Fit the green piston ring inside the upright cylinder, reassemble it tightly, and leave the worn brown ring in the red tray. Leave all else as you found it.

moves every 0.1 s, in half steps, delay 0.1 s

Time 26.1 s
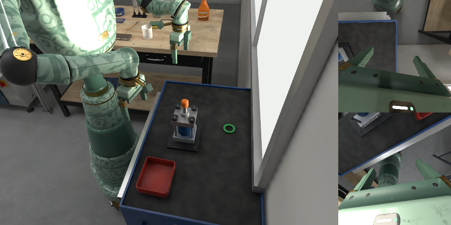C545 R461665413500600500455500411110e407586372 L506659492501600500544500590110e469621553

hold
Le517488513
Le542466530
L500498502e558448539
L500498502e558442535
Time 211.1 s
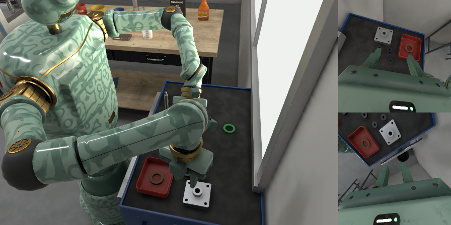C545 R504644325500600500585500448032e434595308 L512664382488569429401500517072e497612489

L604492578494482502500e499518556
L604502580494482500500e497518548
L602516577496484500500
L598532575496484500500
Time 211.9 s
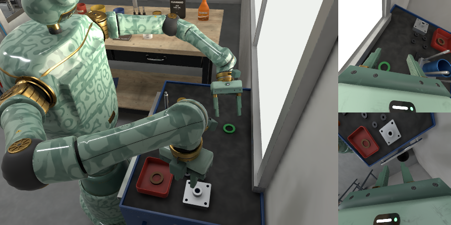C545 R504644325500600500585500448032e434595308 L550679411505563422400500493072e496630502

L517576511498488498500
L506550502498492500500
L500526500
hold
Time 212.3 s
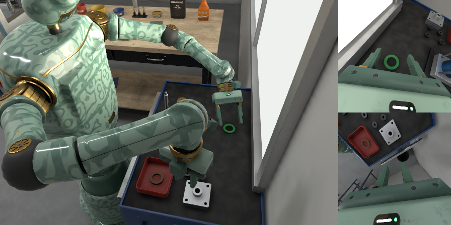C545 R504643325500600500585500448032e434595308 L553691412509562422401500488072e494638500

hold
hold
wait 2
L498496500
hold
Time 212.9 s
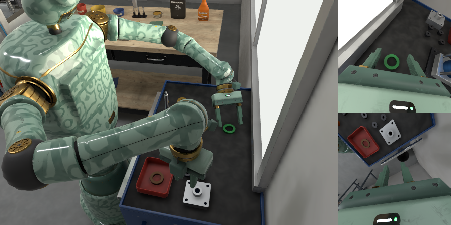C545 R504644325500600500585500448032e434595308 L553691412510562422401500488072e494638500

hold
hold
L500516504
L502532506
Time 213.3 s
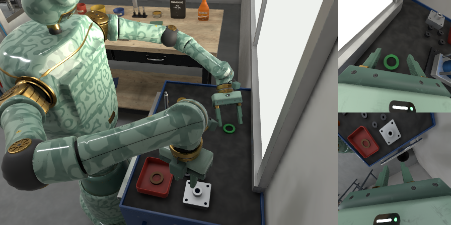C545 R504643325500600500585500448032e434595308 L553692412510562422401500488072e494639500

L502538506
L500530502
L500516502
L498506500
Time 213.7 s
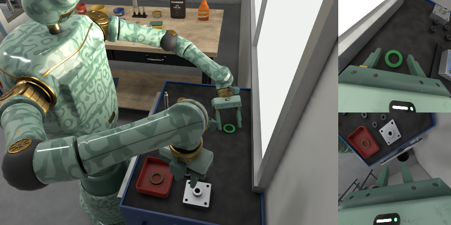C545 R504644325500600500585500448032e434595308 L553698413509562422401500488072e493643498

hold
L498500500500500498465
hold
hold
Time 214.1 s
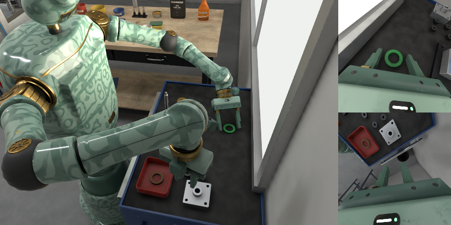C545 R504644325500600500585500448032e434595308 L553698413510562422401501488048e493643498

hold
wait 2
L492484504500502500500
L482468505500504500500
L459450514500508500500
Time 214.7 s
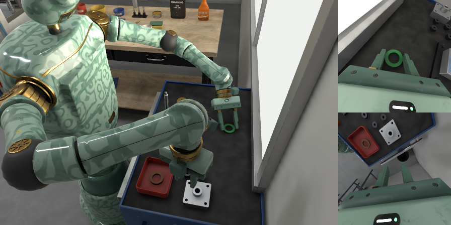C545 R504644325500600500585500448032e434595308 L552696413510562422401501488048e493641501

L435440521500514502500
L414434528500518502500
L402430531500520500500e484450581
L396430533500522500500e480448577
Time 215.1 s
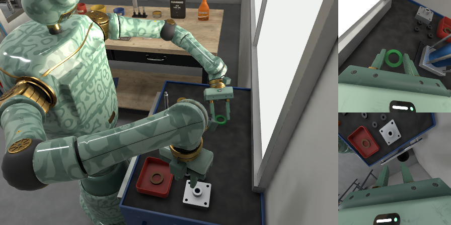C545 R504644325500600500585500448032e434595308 L539684418503562421400501497047e491632517

L394430533500522502500
L394432533500522504500
L392432532500522502500
L392436534500522502500
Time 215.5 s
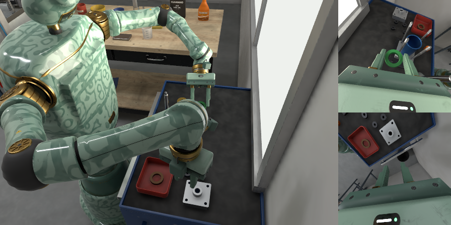C545 R504644325500600500585500448032e434595308 L517670425491562422401500511047e485623531

L392440534500522502500
L396450533500520502500
L406462529500518500500
L433486521500514500500
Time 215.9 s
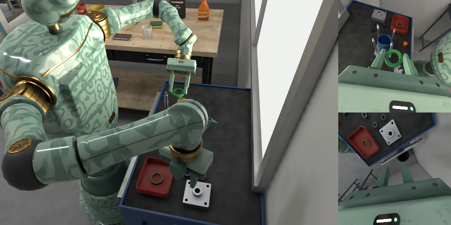C545 R504643325500600500585500448032e434595308 L496659431481562424403500525047e478618541

L459504514500510502500
L482510507500506502500
hold
hold
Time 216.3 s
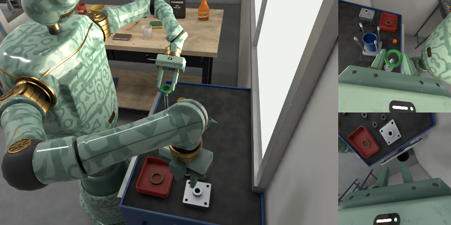C545 R504644325500600500585500448032e434595308 L488659434476562425405500530047e476619543

hold
L498502498
L498506498
L498520500
L500536500
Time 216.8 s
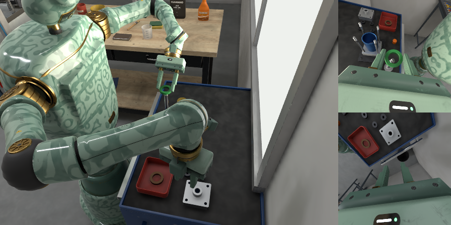C545 R504643325500600500585500448032e434595308 L488661434476562425405500530047e476620543

L500560500
L500578502e502528494
L498588502
L500590502
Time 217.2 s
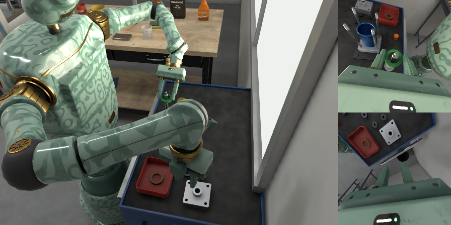C545 R504643325500600500585500448032e434595308 L488676434476562425405500531047e477626541

L498580500
L500568502
L500546502
L500530500
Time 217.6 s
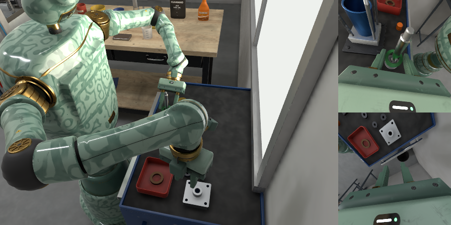C545 R504644325500600500585500448032e434595308 L488691434476562425405500531047e477633539

L498522500
L498520500
L500520500
L500518500
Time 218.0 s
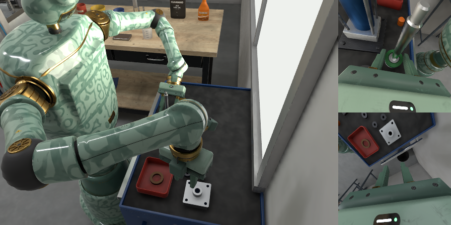C545 R504643325500600500585500448032e434595308 L488695434476562425405500530048e477636538

hold
L500502500
hold
hold
L500500500500500500524
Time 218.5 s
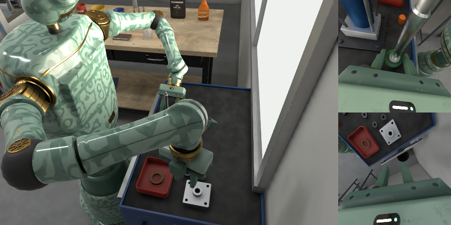C545 R504643325500600500585500448032e434595308 L488696434476562425405500530047e477636538

hold
hold
hold
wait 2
L503490514
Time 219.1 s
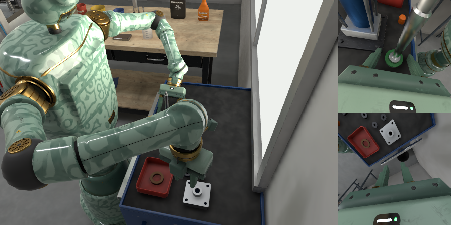C545 R504643325500600500585500448032e434595308 L488696434476562425405500530071e477636538

L507478526
L510466535500498500500
L512462533500496500500
L523470521500492500500
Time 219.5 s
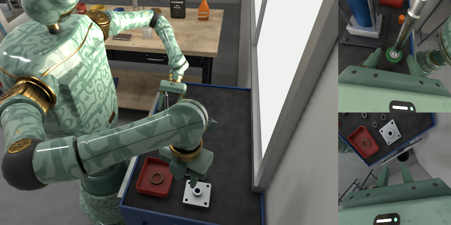C545 R504643325500600500585500448032e434595308 L490692439477562425404500529071e474633543

L536484510500490500500
L558498503500486500500
L572506502500482500500
L566508499500482500500
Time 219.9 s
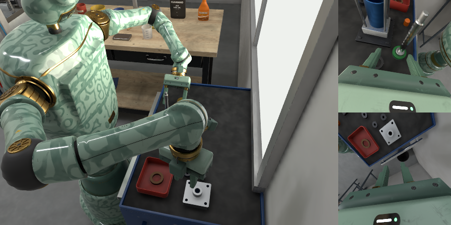C545 R504644325500600500585500448032e434595308 L500689441483562423402500521071e475632542

L548508501500486500500
L524504501
hold
hold
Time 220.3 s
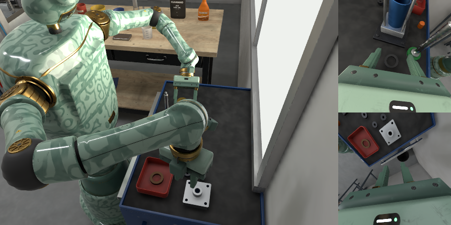C545 R504644325500600500585500448032e434595308 L508690441489562422401499514071e476633541

hold
L500506500
L500516498
L500526498
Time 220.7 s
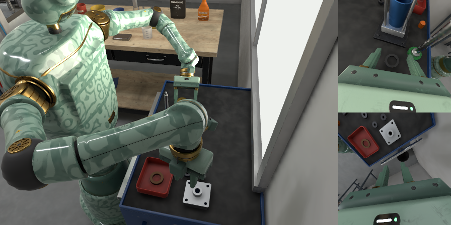C545 R504643325500600500585500448032e434595308 L508692441489562422401500514071e476634541

L500530500
L500526500
L498520500e502506496
L498510500e504498498
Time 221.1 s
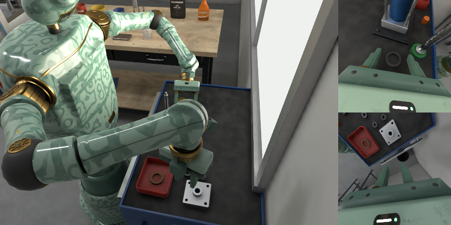C545 R504644325500600500585500448032e434595308 L508697441489561422401500514071e476637539

hold
L500500500
hold
L500500502500500498463
hold
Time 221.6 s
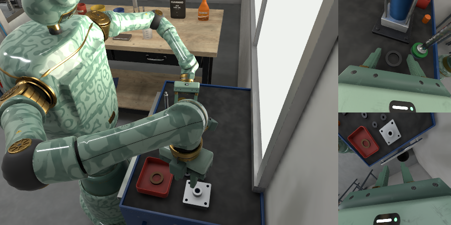C545 R504643325500600500585500448032e434595308 L508698441489562422401500513071e477636539

hold
hold
hold
hold
L498480500
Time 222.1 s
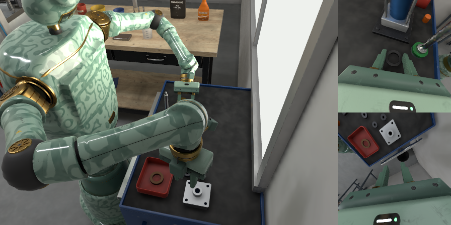C545 R504644325500600500585500448032e434595308 L508698441490562422401500513044e476636539

L498458500500502500500
L494426498500506500500
L492402496500510502500
L486384495500512500500
